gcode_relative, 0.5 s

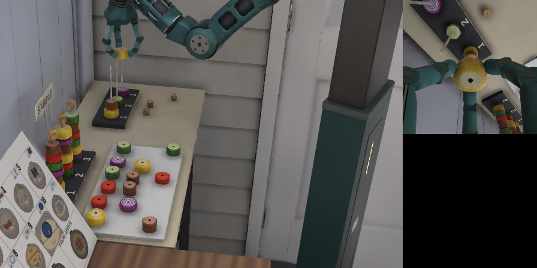R 581 33 217, 0 0 -100, -76 65 0, 38, tips 0 -27 152, 24 14 152, -22 13 152. Base. Camera -451 1400 894, 42 -77 -48, -86 -51 6

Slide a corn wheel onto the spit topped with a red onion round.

G91 G1 X62.4 Y-82.7 Z-4.6 A-0.1 B0.3 C-3.2 S23.0
